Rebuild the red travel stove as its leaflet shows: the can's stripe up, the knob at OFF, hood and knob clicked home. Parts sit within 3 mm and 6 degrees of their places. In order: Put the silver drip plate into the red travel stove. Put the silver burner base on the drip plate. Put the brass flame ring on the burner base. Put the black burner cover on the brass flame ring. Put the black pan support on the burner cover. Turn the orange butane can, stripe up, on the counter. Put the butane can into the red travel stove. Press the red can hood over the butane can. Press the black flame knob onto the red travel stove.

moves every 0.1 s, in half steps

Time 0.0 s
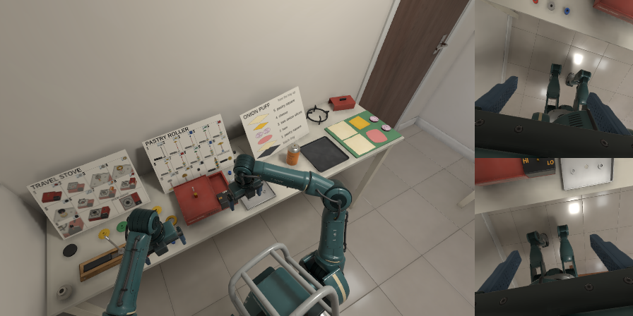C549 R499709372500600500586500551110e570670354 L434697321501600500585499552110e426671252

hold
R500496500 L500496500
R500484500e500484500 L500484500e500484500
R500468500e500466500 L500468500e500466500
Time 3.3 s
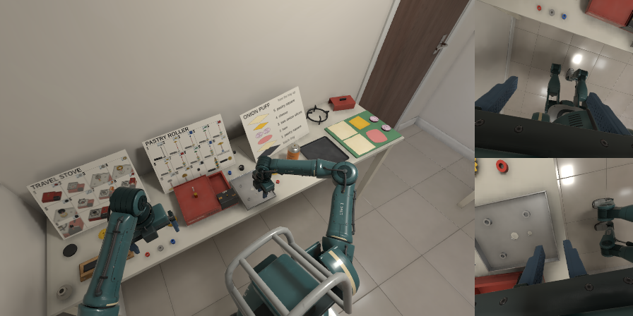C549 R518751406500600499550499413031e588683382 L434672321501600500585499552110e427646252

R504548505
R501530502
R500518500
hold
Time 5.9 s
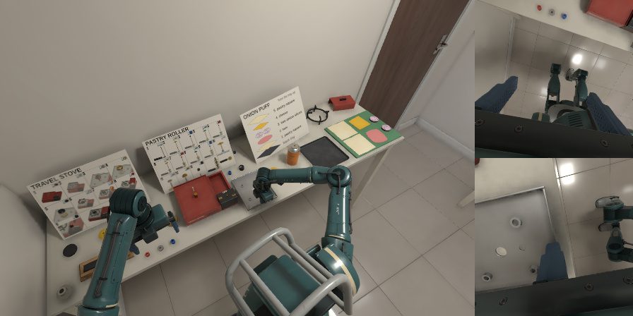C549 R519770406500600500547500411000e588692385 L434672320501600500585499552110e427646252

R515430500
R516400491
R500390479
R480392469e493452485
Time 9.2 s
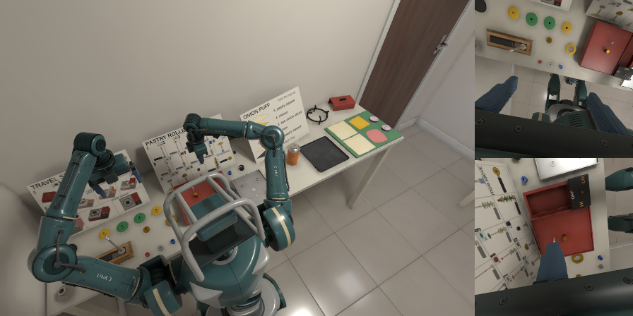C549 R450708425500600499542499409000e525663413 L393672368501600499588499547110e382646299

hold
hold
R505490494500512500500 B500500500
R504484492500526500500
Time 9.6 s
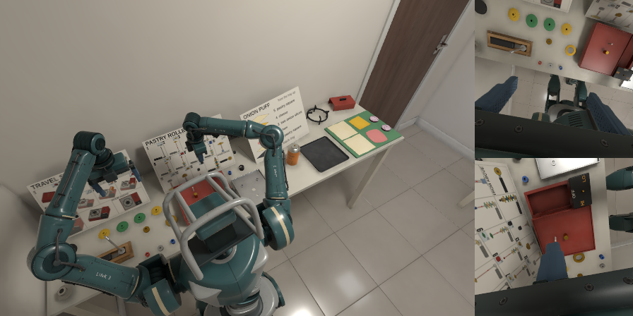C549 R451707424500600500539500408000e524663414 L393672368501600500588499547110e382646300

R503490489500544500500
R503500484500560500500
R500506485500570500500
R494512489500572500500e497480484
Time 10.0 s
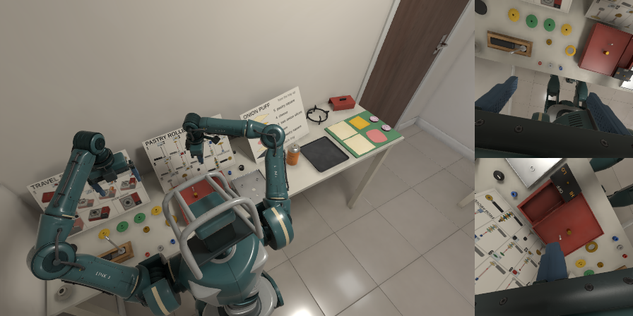C549 R451707422500600500499500400000e525660411 L393672368501600500588499547110e381646300

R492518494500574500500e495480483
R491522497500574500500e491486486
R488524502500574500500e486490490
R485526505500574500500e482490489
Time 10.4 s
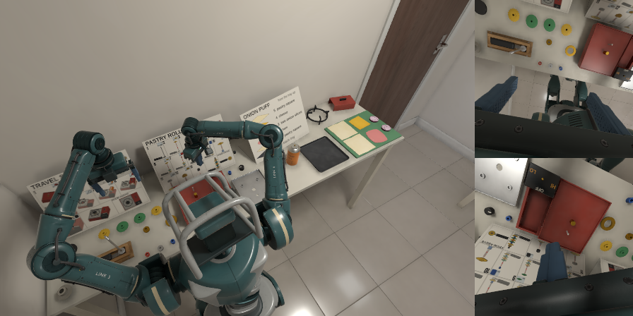C549 R449711421500600500446500416000e523656408 L393672368501600500588499547110e381646300

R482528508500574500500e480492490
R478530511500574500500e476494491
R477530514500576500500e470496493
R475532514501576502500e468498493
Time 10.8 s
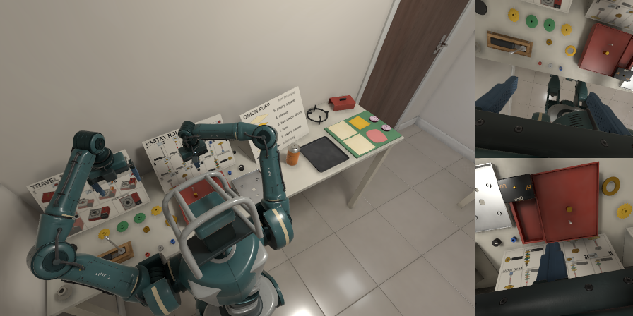C549 R445717424500600500410500457000e517655406 L393672368501600500588499547110e381646300

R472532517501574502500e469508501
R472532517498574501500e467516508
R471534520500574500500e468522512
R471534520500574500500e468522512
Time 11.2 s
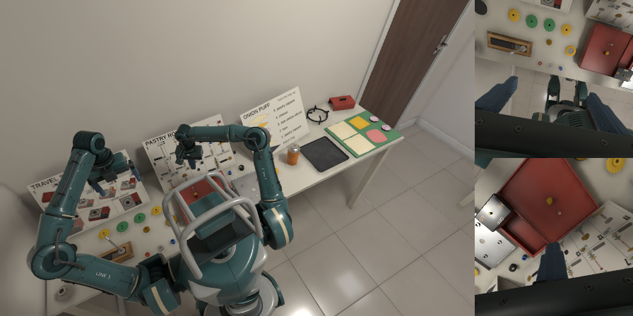C549 R439724427500600500400500505000e510658407 L393672368501600500588499547110e381646300

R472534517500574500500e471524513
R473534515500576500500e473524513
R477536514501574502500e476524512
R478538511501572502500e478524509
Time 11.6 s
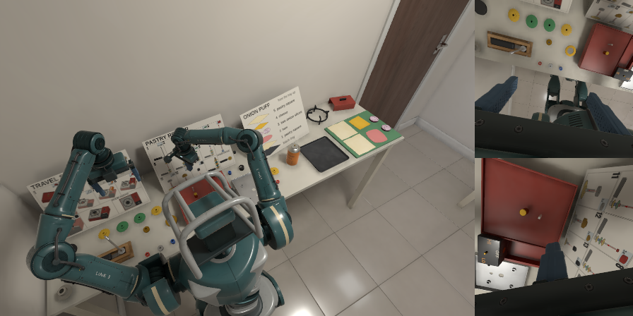C549 R433732431500600500422500563000e504663410 L393672368501600500588499547110e381646300

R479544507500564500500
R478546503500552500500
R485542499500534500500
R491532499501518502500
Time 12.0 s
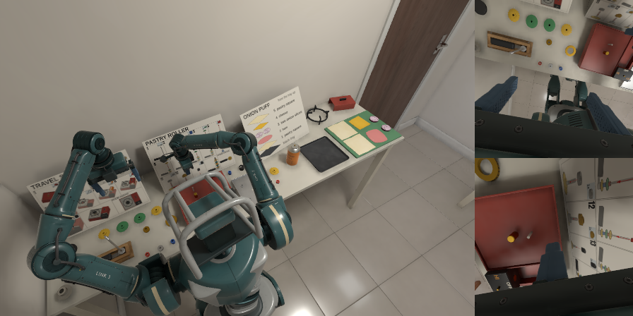C549 R429741432500600501450500586000e499667410 L393672368501600500588499547110e381646300

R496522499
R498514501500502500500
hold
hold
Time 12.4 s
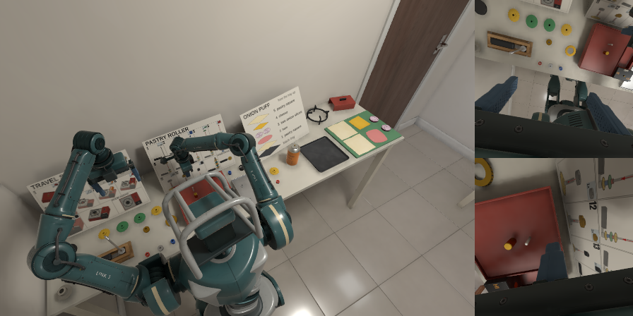C549 R428745431500600501454499589000e498668411 L393672368501600500588499547110e381646300

hold
R530504501500500500530e533502517
R560508504500498500500e564496524
R592510506500492500500e588488520
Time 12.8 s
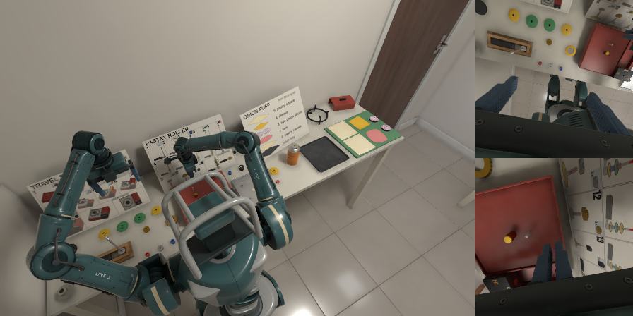C549 R434746432500600501454499589011e504668414 L392672368501600500588499547110e381646300

R613510506500482500500e610494522
R624510507500462500500e628514527
R626512508499444498500e636536526
R626512508501436497500e632542513
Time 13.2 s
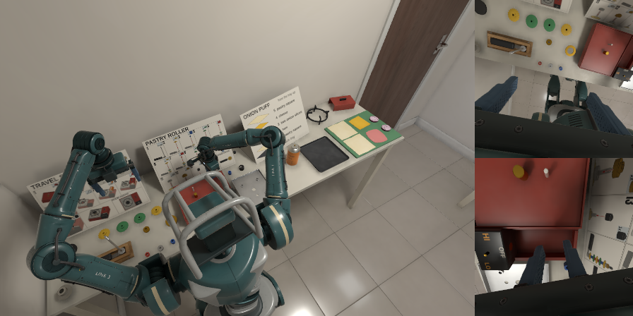C549 R460748433499600500432499574030e531670419 L393672368501600500588499547110e381646300

R626512506501434497500e627542497
R626512506501436497500e629554489
R626514506499438498500
R626518508499438498500e619568466
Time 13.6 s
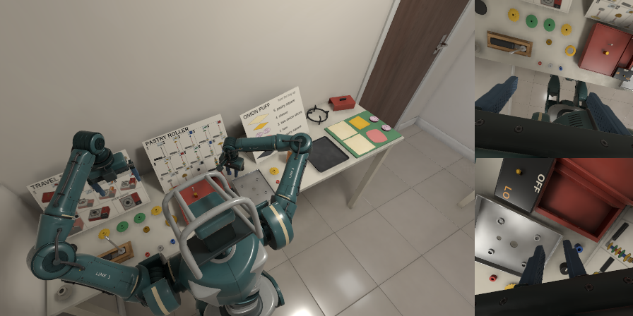C549 R486751435499600500406499535030e559681417 L393672368501600500588499547110e381646300

R628518508501438496500e614576456
R628522506501436496500e604574444
R623524505499434498500
R611528505499436498500
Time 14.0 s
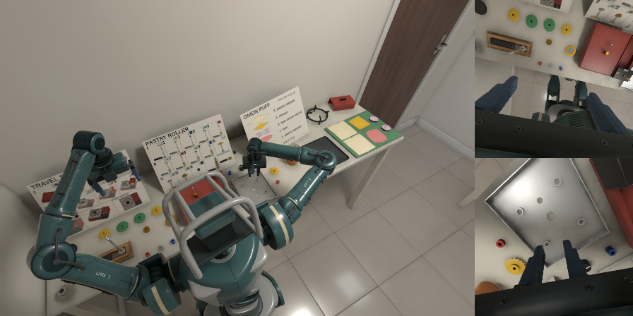C549 R509754436499600501400499494030e582698405 L393672368501600500588499547110e381646300

R594528504499444496500
R566528502499460496500
R539524502499476498500
R520518502
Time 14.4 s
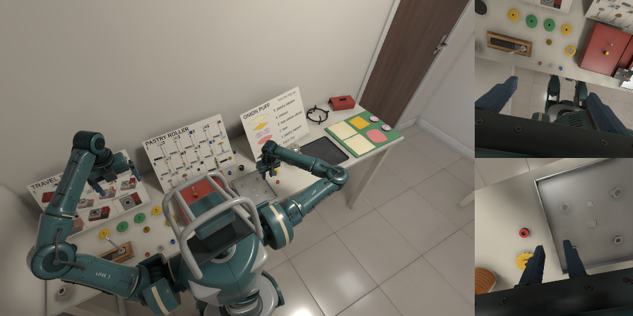C549 R526760437499600500409499459030e591707396 L393672368501600500588499547110e381646300

R509512501499496498500
hold
R500502500
hold
hold
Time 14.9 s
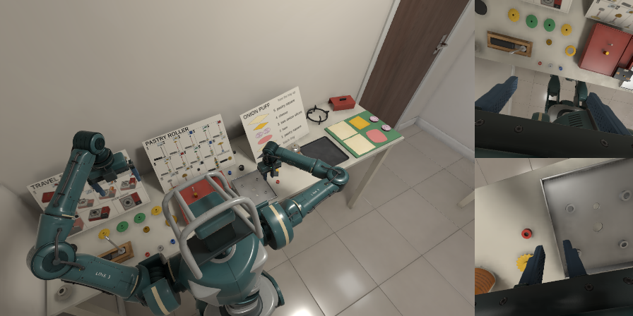C549 R528762437500600500410500456030e591708395 L393672368501600500588499547110e381646300

R497522499
R495542497
R497546497
R500536500
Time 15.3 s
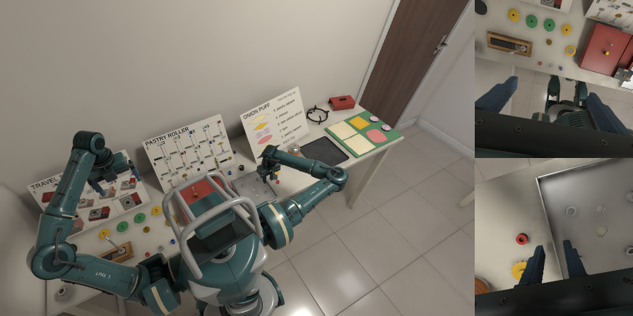C549 R527769437500600500410500456030e591708396 L393672368501600500588499547110e381646300

R500524500
R501514502
hold
hold
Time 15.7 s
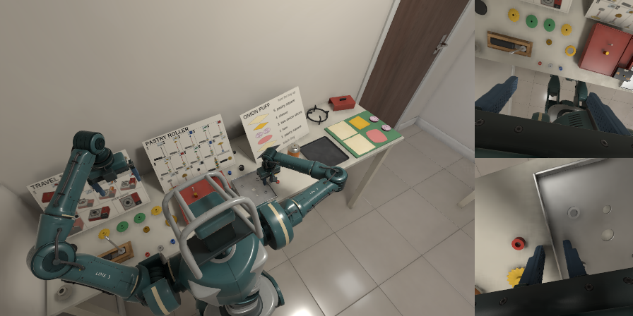C549 R528773437500600500410500456030e590708396 L393672368501600500588499547110e381646300

R497500499500500500470
hold
R500500500
hold
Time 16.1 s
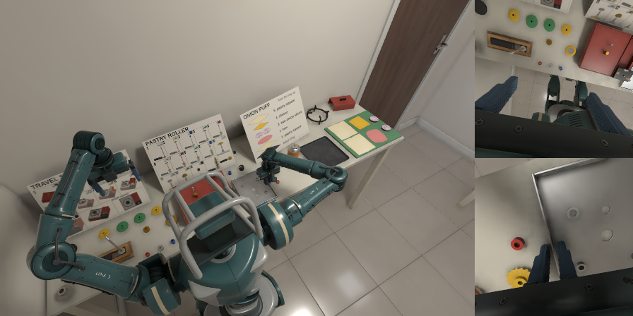C549 R527773437500600500410500456014e590708396 L393672368501600500588499547110e381646300

hold
hold
hold
hold
R500470500
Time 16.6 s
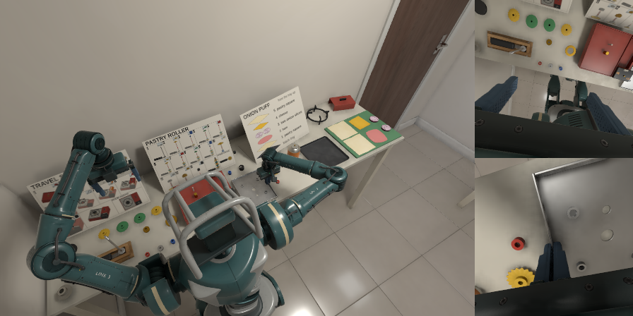C549 R527773437500600500410500456003e590708396 L393672368501600500588499547110e381646300

R500438500500498500500
R496406499501494502500
R492386501501486502500
R481382506500472500500
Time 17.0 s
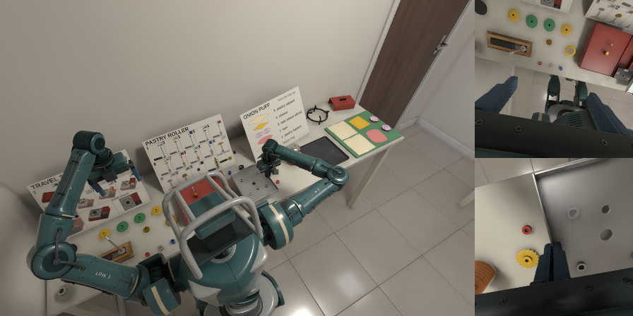C549 R527754437500600501413500451003e590707396 L393672368501600500588499547110e381646300

R469394510498456501500
R456422512498442501500
R443448512500430500500
R429474508500424500500
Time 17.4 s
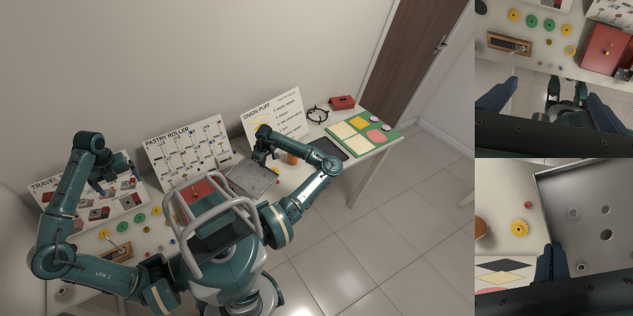C549 R518737439500600500440500420003e583697404 L393672368501600500588499547110e381646300

R416490501501422502500
R408502495501422502500
R400510488501422502500
R391516480500422500500e422472546
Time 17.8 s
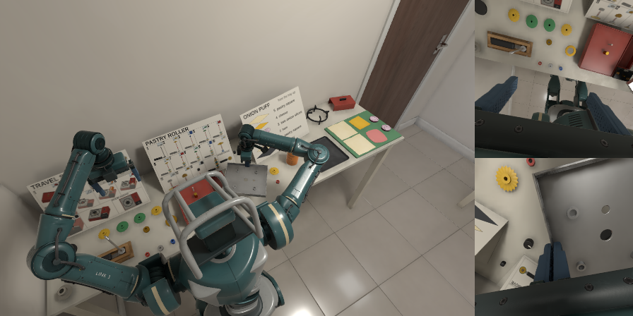C549 R501736438500600500488500401003e569690414 L393672368501600500588499547110e381646300

R385518476500422500500e411476545
R383518470498422501500e406480540
R382518464498424501500e400486536
R382514458501426502500e394490529
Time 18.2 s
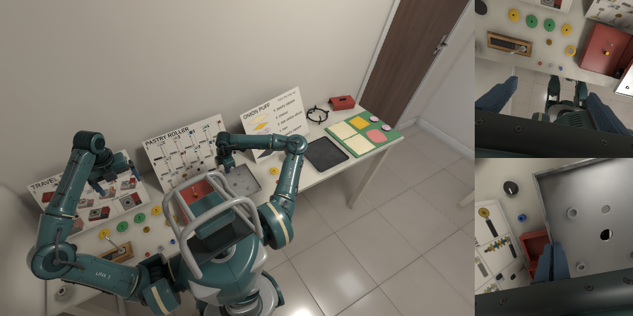C549 R474741431500600500551500414003e549686423 L393672368501600500588499547110e381646300

R384512453500426500500e392494522
R386508450498426501500e389498514
R387504448498426501500e389500506
R392502444500424500500e392502498
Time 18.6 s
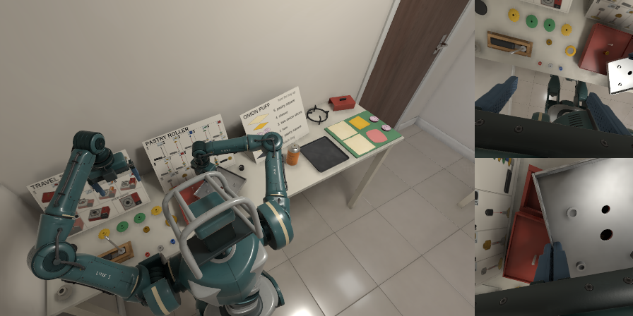C549 R449743420500600500589500454003e524685426 L393672368501600500588499547110e381646300

R398500442500422500500e394508491
R407498444500422500500e403508485
R415500445500424500500e412508480
R428504451500430500500e424510478
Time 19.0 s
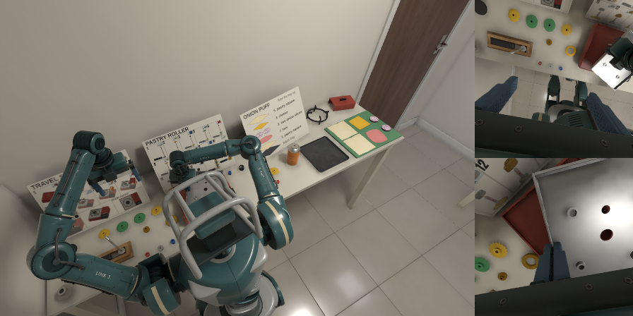C549 R428744408500600500599500511003e503687422 L393672368501600500588499547110e381646300

R439510459500440500500
R456518472500460500500
R474524483500478500500
R490520495
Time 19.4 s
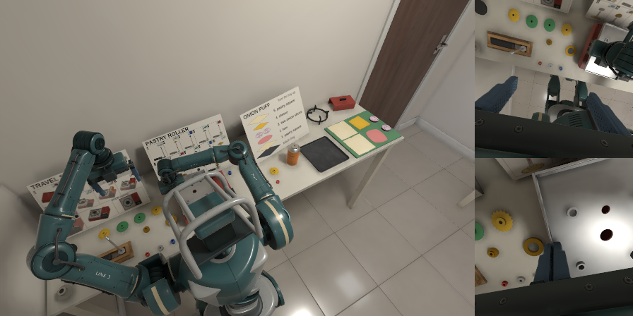C549 R418747401500600499590501543003e492690419 L393672368501600500588499547110e381646300

R498512501502498499500
R500506500
hold
hold
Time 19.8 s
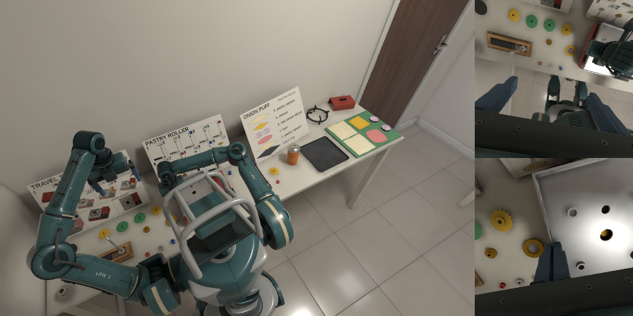C549 R418749401499600500590500544003e492691419 L393672368501600500588499547110e381646300

hold
R503500501
R506502500501500497500
R508504499
R504506499
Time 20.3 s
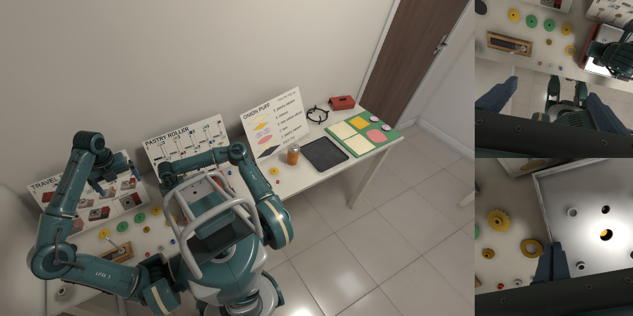C549 R419750401500600500590500544003e492691419 L393672368501600500588499547110e381646300

R502510499
R500510500
R500510500
R500510500
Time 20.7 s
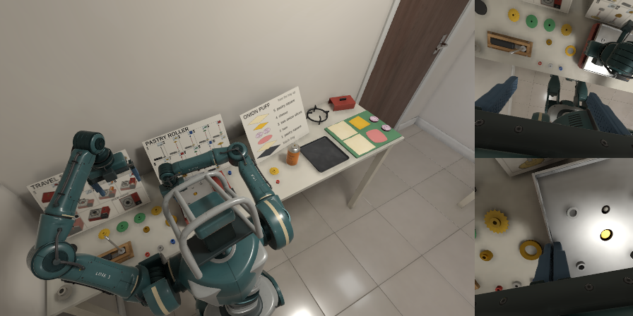C549 R419753401500600500590500544003e492692419 L393672368501600500588499547110e381646300

R500510500
R501508502
R500508500
R500510500
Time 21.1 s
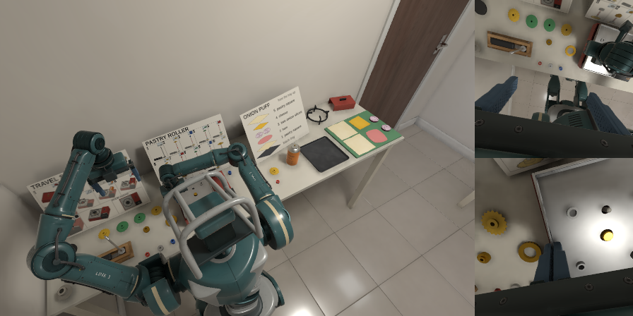C549 R419755401500600500590500544003e492693420 L393672368501600500588499547110e381646300

R500510500
R502510499
R502510499
R500508500
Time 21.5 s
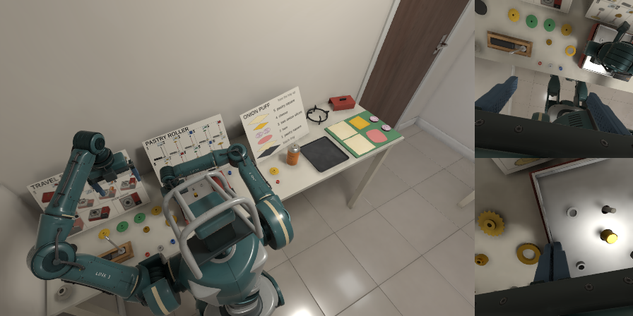C549 R419757401500600500590500544003e492695420 L393672368501600500588499547110e381646300

R500508500501500497500
R500510500
R501510502
R501510502
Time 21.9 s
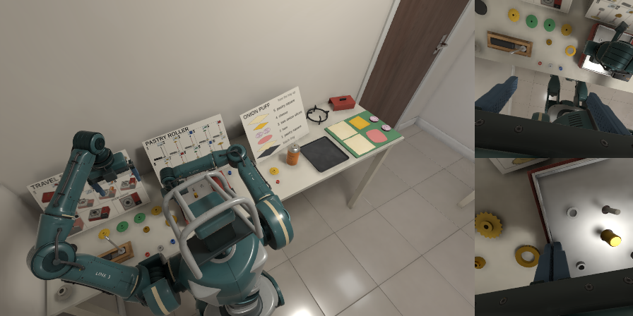C549 R419759401501600500590499544003e491696420 L393672368501600500588499547110e381646300

R500508500
R500498500
hold
hold
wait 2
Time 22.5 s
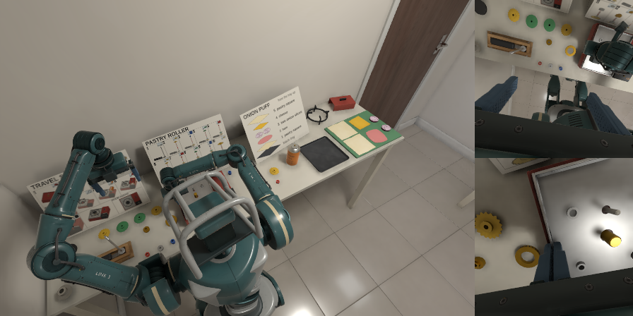C549 R419759401501600501590499544003e491696420 L393672368501600500588499547110e381646300

hold
R500500500500500500512
hold
hold
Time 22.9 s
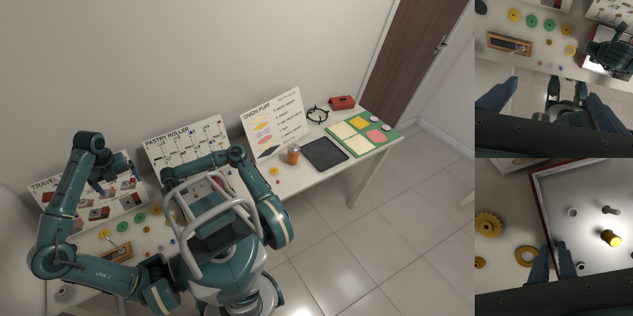C549 R419759401501600500590499544015e491696420 L393672368501600500588499547110e381646300

hold
R500498500
R502478499
R507456502
R531450518
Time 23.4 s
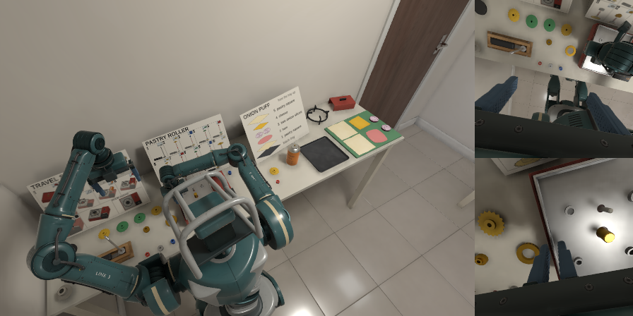C549 R420755401501600501590499544015e492694420 L393672368501600500588499547110e381646300

R556454532500500500540
R583464549501504502540
R598474559500506500540
R606484563500508500540
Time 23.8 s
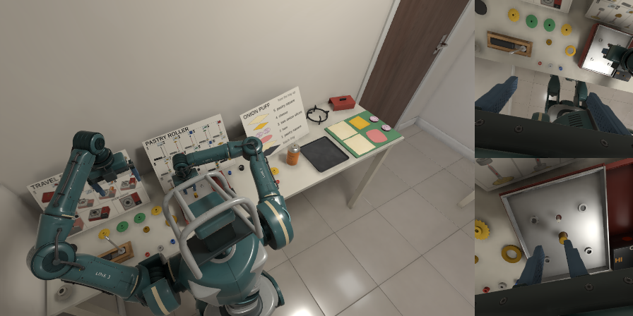C549 R436747411500600501591499542037e510690425 L393672368501600500588499547110e381646300

R608488562500510500535e613498512
R608492564499510498500e613500504
R607496565499510498500e608506497
R607500567499510498500e604510490
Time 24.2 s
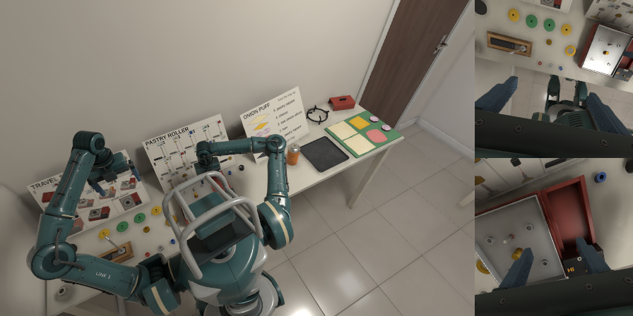C549 R459745425500600501594500535072e534691427 L393672368501600500588499547110e381646300

R607500567500510500500
R605500567500510500500
R603502566499510498500
R592504559499510498500
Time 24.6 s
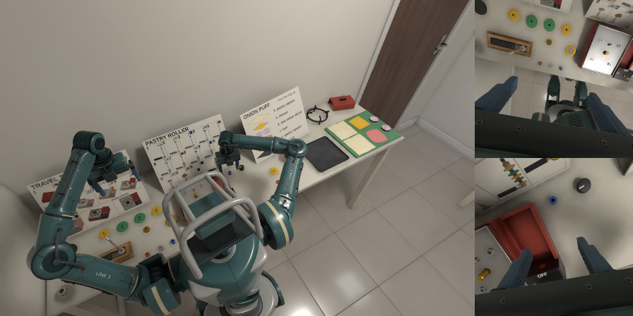C549 R481745440500600500596500528072e555695423 L393672368501600500588499547110e381646300

R579504551500510500500
R558502538
R538500526499504498500
R521500514
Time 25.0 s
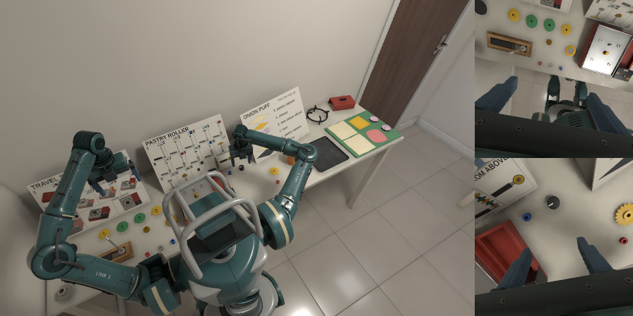C549 R493745448499600500597501523072e564698419 L393672368501600500588499547110e381646300

R511502509
hold
hold
hold
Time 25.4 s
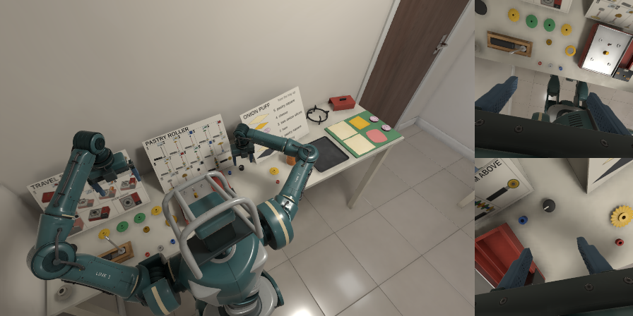C549 R496745450500600500597500523072e564698419 L393672368501600500588499547110e381646300

B501500505
B504500519
B508501537
B511501550
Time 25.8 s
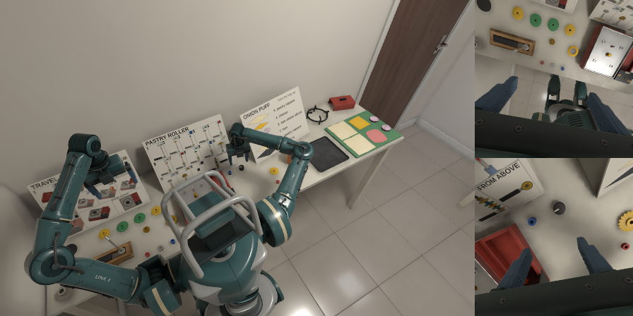C549 R488745451500600500596500528072e557698425 L389672365501600500585499552110e381646296

B512502556
B511501553
B508501541
B504500522
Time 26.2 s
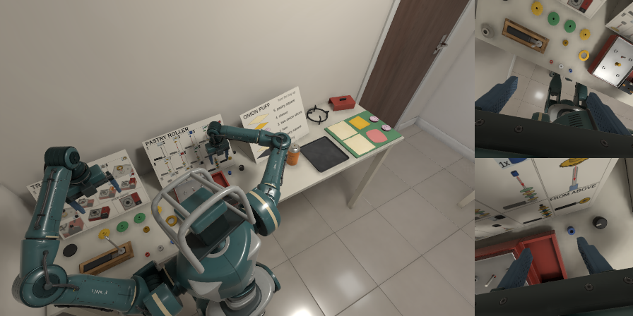C549 R463745454500600500591500542072e537698439 L379672354501600500576499565110e382646285

R503498501501500502500
hold
R502500499
hold
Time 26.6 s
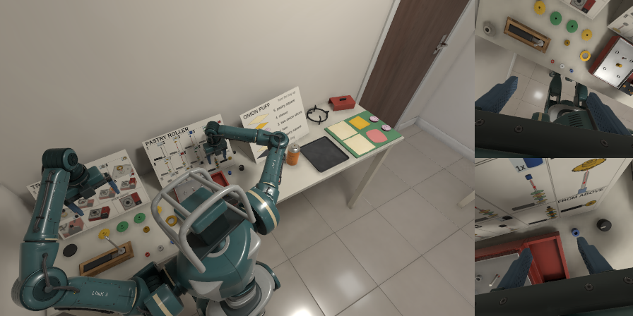C549 R462745455500600500590500543072e536698439 L379672353501600500576499565110e383646284

hold
hold
L498504501500500500460
L491522497500500500460e475518495
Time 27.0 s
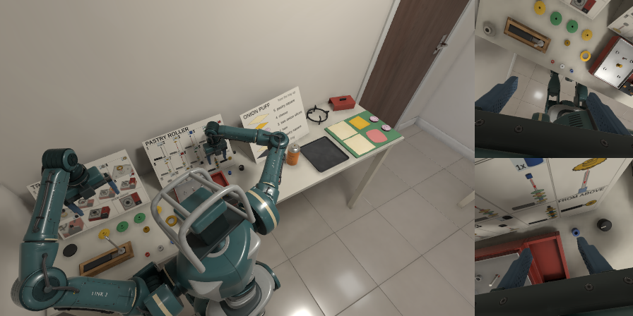C549 R462745454500600500590500543072e536698439 L379673353501600500576499565105e383646284

L477544493500500500460e450538489
L455566478500500500460e438556476
L439576465500500500460e434570464
L427576456500500500468
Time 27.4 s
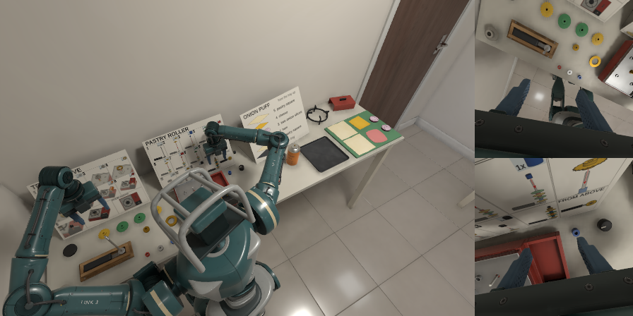C549 R462745454500600500590500543072e536698439 L371685348501600500576499565073e370658279

L424574451
L423570449
L422568447
L420568446500498500500e483560453
